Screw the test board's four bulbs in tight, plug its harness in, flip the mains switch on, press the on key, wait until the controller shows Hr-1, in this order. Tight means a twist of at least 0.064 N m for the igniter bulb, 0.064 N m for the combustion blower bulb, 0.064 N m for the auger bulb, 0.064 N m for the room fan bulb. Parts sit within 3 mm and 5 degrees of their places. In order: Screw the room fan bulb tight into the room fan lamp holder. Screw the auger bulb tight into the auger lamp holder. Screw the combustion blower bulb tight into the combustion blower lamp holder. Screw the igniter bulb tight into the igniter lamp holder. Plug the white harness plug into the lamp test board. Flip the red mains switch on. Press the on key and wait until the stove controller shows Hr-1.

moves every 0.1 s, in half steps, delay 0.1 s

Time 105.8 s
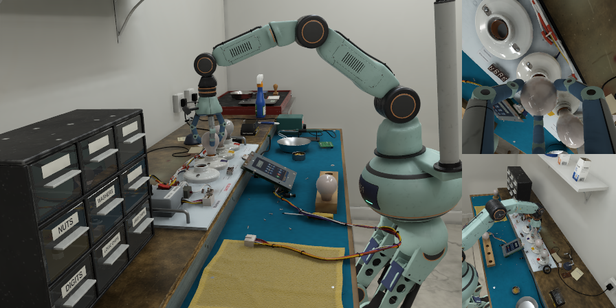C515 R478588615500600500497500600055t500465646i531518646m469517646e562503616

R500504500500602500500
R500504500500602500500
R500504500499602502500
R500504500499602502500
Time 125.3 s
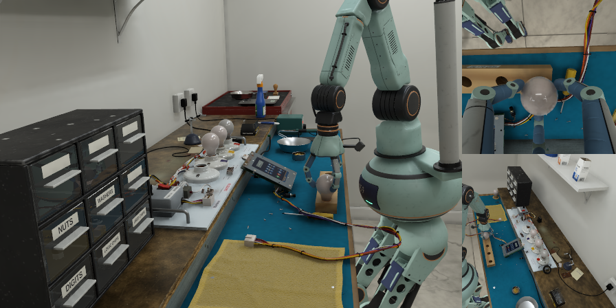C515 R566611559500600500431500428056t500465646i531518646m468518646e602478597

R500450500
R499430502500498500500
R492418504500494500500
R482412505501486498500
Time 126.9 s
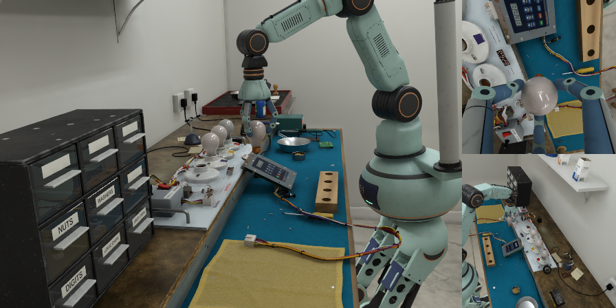C515 R509571575501600500565499424056t500465646i531518646m468518646e585485603

R393500527499418502500
R395500528499420502500
R408502526501430503500
R426502521501444503500
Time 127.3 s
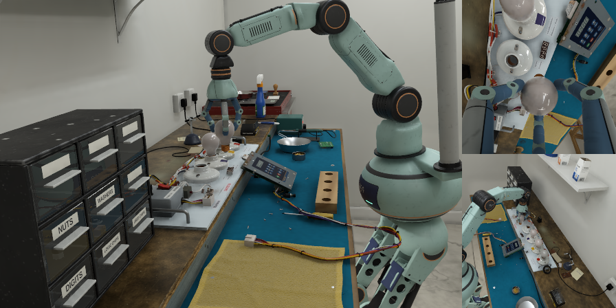C515 R489571581501600500595499467056t500465646i531518646m468518646e572495603

R450500512499462502500
R468500507499478502500
R487500502499490502500
hold
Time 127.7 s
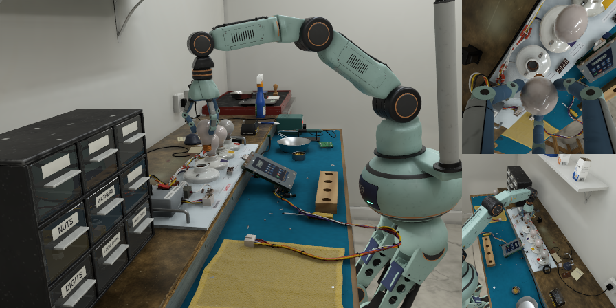C515 R477572584500600500600500497056t500465646i531518646m468518646e562506603

hold
hold
hold
R493504502
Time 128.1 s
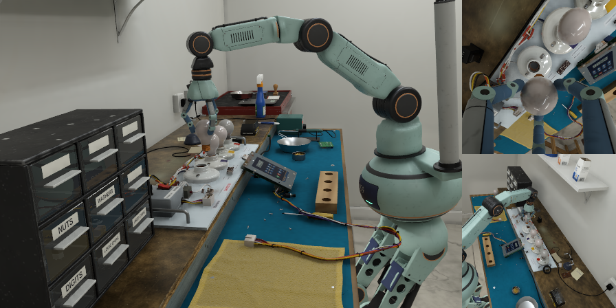C515 R477572584500600500600500499056t500465646i531518646m468518646e562506603

R486510504
R479522506
R475534505
R482542503
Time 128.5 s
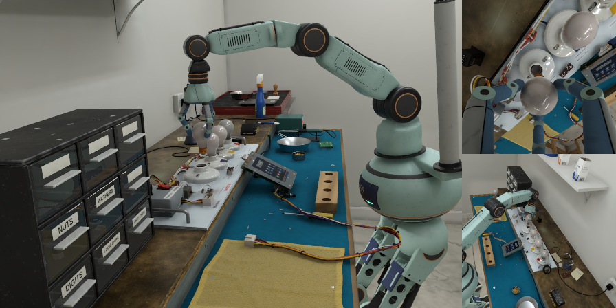C515 R473576585500600500600500499056t500465646i531518646m468518646e558511603

R493542502
R499536502
R500528500
R500524500
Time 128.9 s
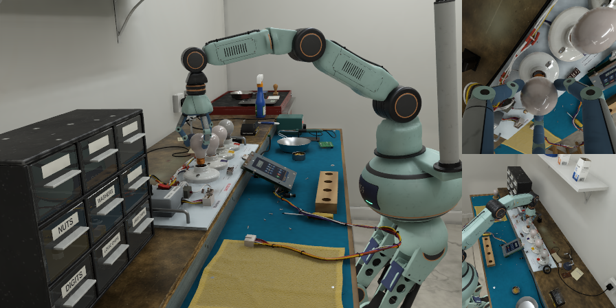C515 R472584585500600500600500499056t500465646i531518646m468518646e557513603

R500522500
R500518500
R500516500
R500508500
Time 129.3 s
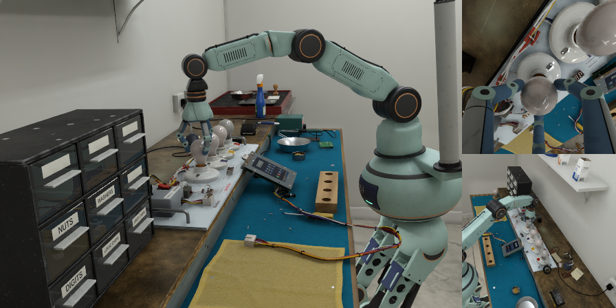C515 R472588586500600500600500499055t500465646i531518646m469518646e557513603

hold
hold
R500508500501528498500
R500508500501560498500
R501508498500582500500
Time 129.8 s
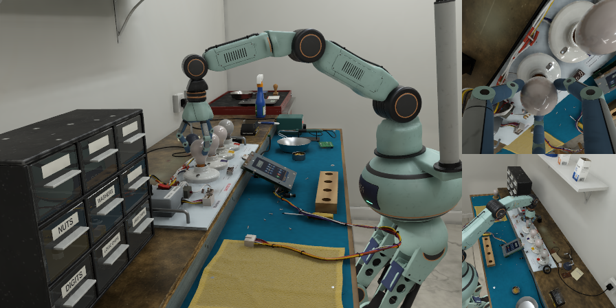C515 R472588586500600500599500485055t500465646i531517646m469518646e556514603

R501506498500594500500
R501506498500600500500
R500508500500600500500
R500506500501602498500
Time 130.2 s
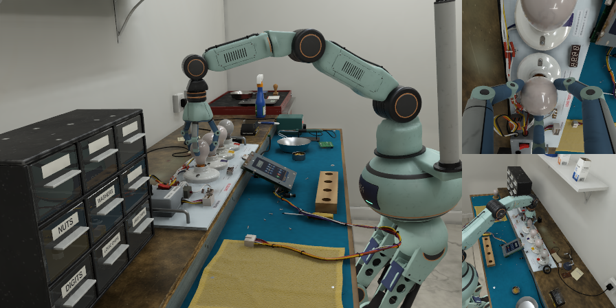C515 R472588586500600500573500432055t500464646i531517646m469517646e557513603

R501506498501602498500i485491495m516489494
R501506498502600501500
R500506500502602501500
R500506500500600500500
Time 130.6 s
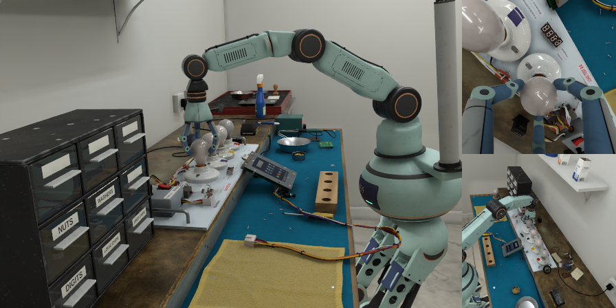C515 R472588585500600500507500400055t500464646i531517646m469517646e557513602

R500506500500602500500
R500506500500602500500
R500506500500602500500
R500506500500602500500
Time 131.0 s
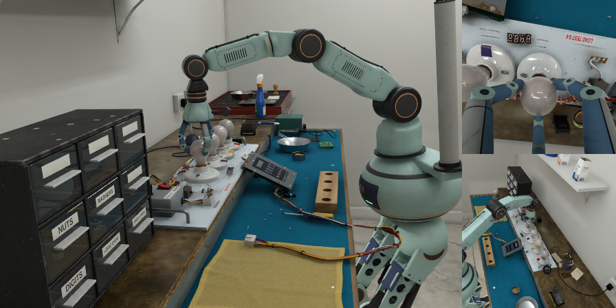C515 R472588585500600500438500422055t500464646i531517646m468517646e557513602

R500506500500600500500
R500506500500602500500
R500506500500602500500
R500506500500602500500
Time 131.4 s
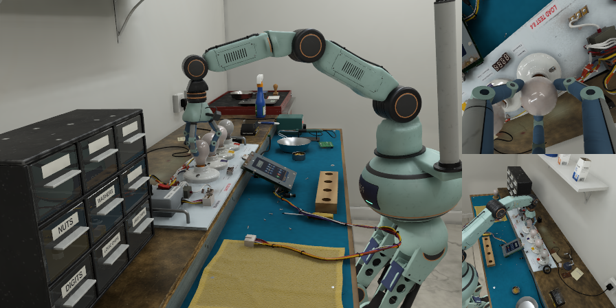C515 R472588585500600500400500495055t500464646i531517646m469517646e557513602

R500506500500600500500
R500506500500602500500
R501504498500600500500
R501504498500600500500
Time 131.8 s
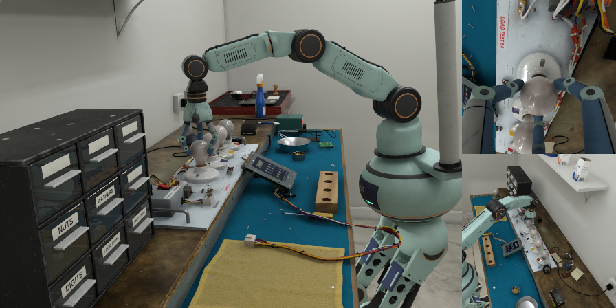C515 R472588585500600500423500564055t500464646i531517646m469517646e557513603

R501504498500600500500
R503504499500602500500
R503504499500602500500
R501504498500600500500
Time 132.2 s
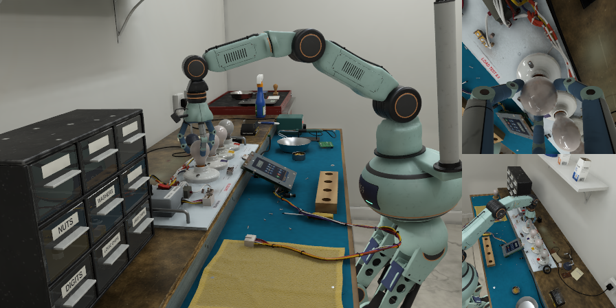C515 R472589585500600500477500597055t500465646i531517646m469517646e557513603

R501504498500600500500m515488495
R501504498500602500500
R503504499500602500500
R503504499500602500500
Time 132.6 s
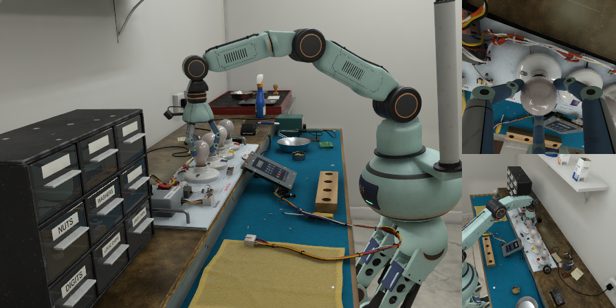C515 R472589585499600500549501587055t500465646i531517646m469517646e557513603

R501504498500596500500
R501504498501560498500
R501504498501522498500
hold
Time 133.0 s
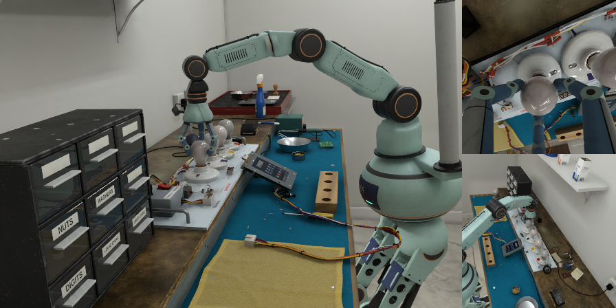C515 R472589585500600500591500541055t500464646i531517646m469517646e557513602

hold
R501504498500498500500t500510498i488494497m511491497
Rt500504499i496498499m504497499
R501504498500496500500t500499500i501500500m499501500
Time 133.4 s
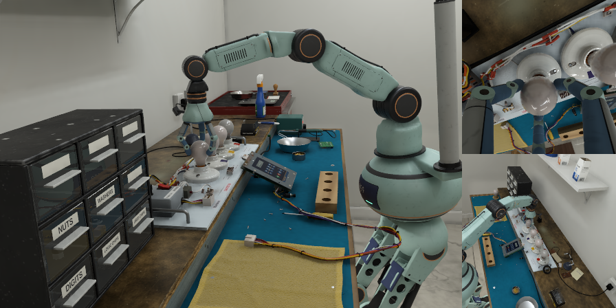C515 R472589585500600500591500541056t500464646i531517646m468517646e557513602

R501504498500492500500t500497500i503501500m497502500
R501504498501470498500t500496500i503501500
R501500498501442498500i502501500m498501500
R500500500500420500500t500499500
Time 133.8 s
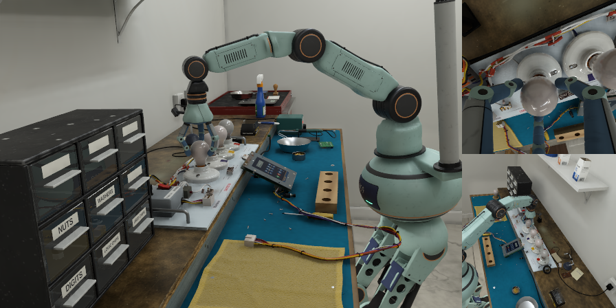C515 R472589585500600500587500550062t500461646i534518646m466519646e557514602

R500498500500406500500
R500500500500400500500m499501500
R500500500498400499500t500499500i501501500
R500500500498400499500
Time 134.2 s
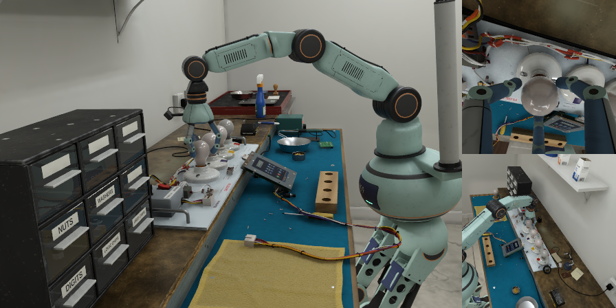C515 R472589585500600500538500593064t500460646i535519646m465519646e557513602

R499500502500400500500i501502500m499501500
R500500500500400500500
R500500500500400500500
R500500500500400500500t500499501i500500501
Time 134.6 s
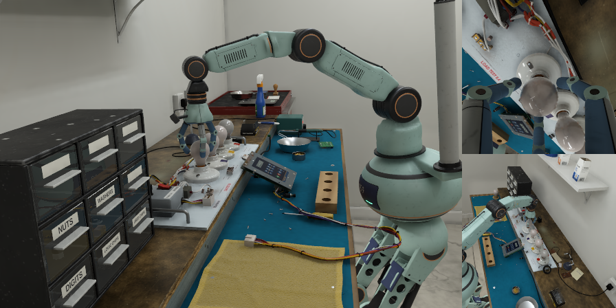C515 R472589585500600500456500590066t500459646i536521646m464520646e557513602

R502500501501400498500
R502500501501400498500
R500500500500402500500
R498500499500402500500
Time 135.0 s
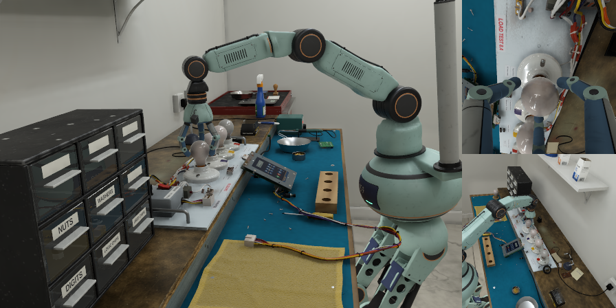C515 R472589585500600500410500544067t500458647i536521647m464520646e557513602

R500500500500400500500
R500500500500398500500
R500498500501400498500
R500500500501400498500
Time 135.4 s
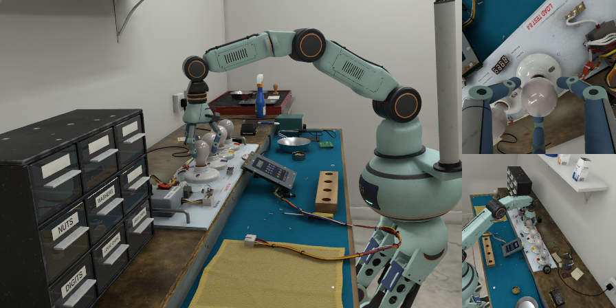C515 R472589585499600500407499463067t500458647i536521647m464520646e557513602

R500502500500406500500
R500500500500442500500
R500500500500480500500
R500500500
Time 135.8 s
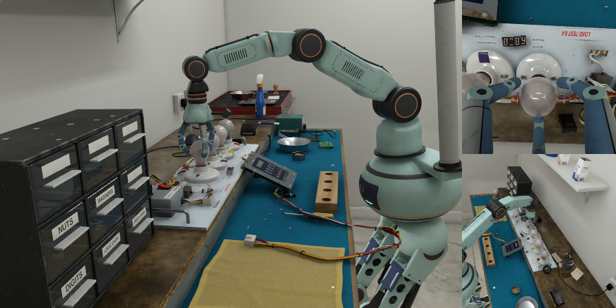C515 R472589585500600500439500421067t500458647i536521647m464520646e557513602

R500500500500500500500
hold
Rt500506500i495497500m504498501
hold
R500500500500502500500t500506500i495497500
